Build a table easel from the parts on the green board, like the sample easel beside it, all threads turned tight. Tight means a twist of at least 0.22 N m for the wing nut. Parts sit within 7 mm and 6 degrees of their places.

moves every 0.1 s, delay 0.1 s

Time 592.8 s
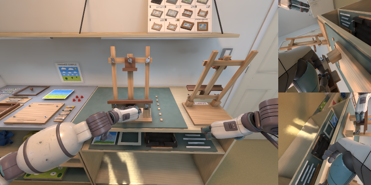C530 R601608337543579545410530533078t521509653i534607655m509607654e663492235 L493604383500526597400500500003t524460633i527428635m509445581e370603274 E500530

hold
hold
L499501501
hold
hold
L500500501
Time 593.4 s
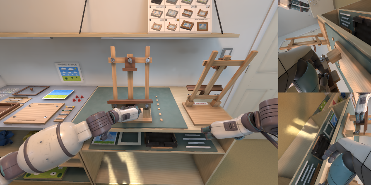C530 R601608337543579545410530533078t521509653i534607655m509607654e663492235 L493604383500526597400500500003t524459633i527427635m509445581e370603274 E500530

hold
hold
L499500500
L499500500500500501500
L500501501500502510500
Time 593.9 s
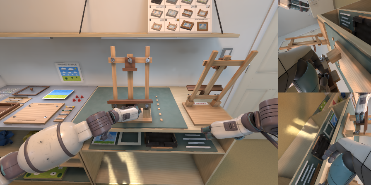C530 R601608337543579545410530533078t521509653i534607655m509607654e663492235 L493604383500526597400500500003t524459633i527427635m509445581e371603274 E500530

L501501501500505520500t501497499
L500500501499507524500
L500500501499506523500
L500500501499504515500
hold
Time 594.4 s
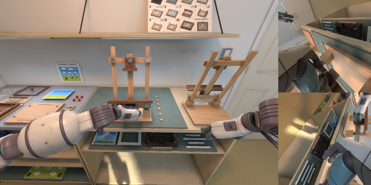C530 R601608337543578545410530533078t521509653i534607655m509607654e663492236 L493605383500525597406466508003t526459633i527427635m509445581e369587283 E500530

hold
L500500499
L500499498t499499500i500503500m500500501
Lm500500502
Lm500500503
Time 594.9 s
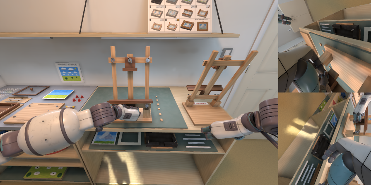C530 R601608337543579545410530533078t521509653i534607655m509607654e663492235 L493605383500526597407465509003t526459633i527427636m509445581e369585285 E500530

Lm500500503
hold
L500500500i500502499
Lt500499500i500501500m500500499
L501501500t500501500i500499500
hold
L500500498t500501500i500499500
L500497488t500501500i500498500
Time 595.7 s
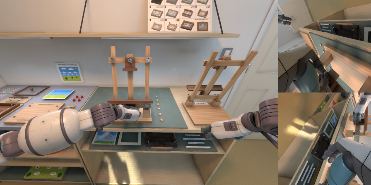C530 R601608337543578545410530533078t521509653i534607655m509607654e663492235 L494605383500526597407465509005t525460633i527426636m509445583e369585285 E500530

L500494478t500503500i499497500e493496494
L500492472t500507500i499492499m500500503
L500492473t499506500i499492499m500501506
L500495483t499503500i499495499m500500507
Li500498500m500500506
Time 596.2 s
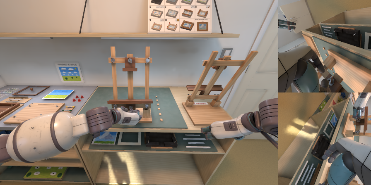C530 R601608338543578545410530533078t521509653i534607655m509607654e663493236 L493602372500526597407465510013t525466633i526419636m509445586e366584282 E500530

Lm500500504
hold
L500500499
L500498493
L500497489
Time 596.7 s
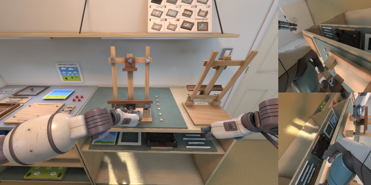C530 R601608337543579545410530533078t521509653i534607655m509607654e663492235 L493601371500526597407465509015t524466633i526417635m509446592e365584281 E500530

L500498492
hold
hold
hold
Lt501503505i499495507
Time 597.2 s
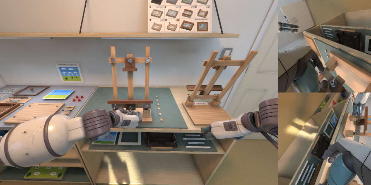C530 R601608337543579545410530533078t521509653i534607655m509607654e663492235 L493601368500526597407465509015t524466633i526417635m509446592e365584280 E500530

Lt500515515i496481516
Lt500532520i496464518
Lt501540513i498465510
Lt499532504i500474501
Lt497517499
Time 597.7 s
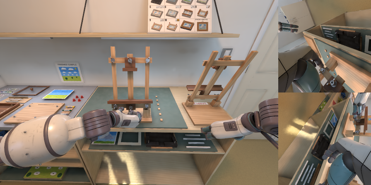C530 R601608338543578545410530533078t521509653i534607655m509607654e663492236 L493601368500526597407465509062t524496654i521382655m509446592e365584280 E500530

Lt497507499
hold
Li500499500
hold
hold
